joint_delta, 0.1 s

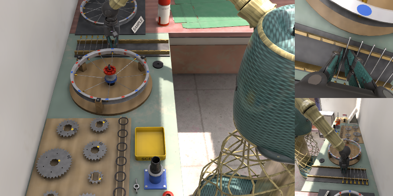R joints 123 26 3 84 -26 -39 80, 818 -459 39, 1 0 -100, 98 19 1, 17. Torso joints 788. Base. Camera 375 949 1130, 12 -69 -72, -98 -18 0

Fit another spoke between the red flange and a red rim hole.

R501496497501499503503483 B500500500
